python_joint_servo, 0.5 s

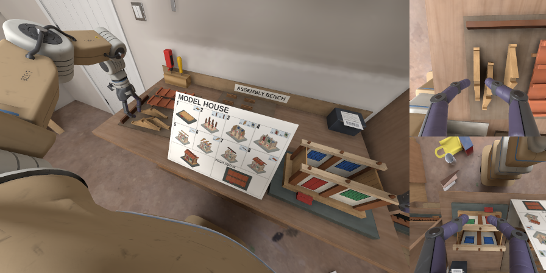R joints 145 45 -112 126 -84 41 76, 293 -293 288, -1 0 -100, 1 100 0, 34, tips 0 -25 146, 0 25 147. L joints 107 47 -136 48 -72 31 -81, 425 569 101, 0 -1 -100, 99 15 0, 27, tips 0 22 146, 0 -22 147. Torso joints 535. Base. Head 25 50. Camera 89 34 550, 58 27 -77, 42 -91 0
right.servo_j([2.531, 0.781, -1.948, 2.195, -1.463, 0.715, 1.332])
right.gripper.move(0.034)
right.move_thumb(0.000, -0.025, 0.146)
right.move_index(0.000, 0.025, 0.147)
left.servo_j([1.871, 0.825, -2.366, 0.833, -1.252, 0.533, -1.407])
left.gripper.move(0.027)
left.move_thumb(0.000, 0.022, 0.146)
left.move_index(0.000, -0.022, 0.147)
torso.move(0.535)
base.move(0.000, 0.000, 0.000)
head.move(0.435, 0.873)

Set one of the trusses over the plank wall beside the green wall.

right.move_thumb(0.000, -0.026, 0.146)
left.servo_j([1.811, 0.787, -2.392, 0.744, -1.206, 0.582, -1.426])
left.move_thumb(0.000, 0.023, 0.146)
left.move_index(0.000, -0.021, 0.146)
head.move(0.433, 0.873)
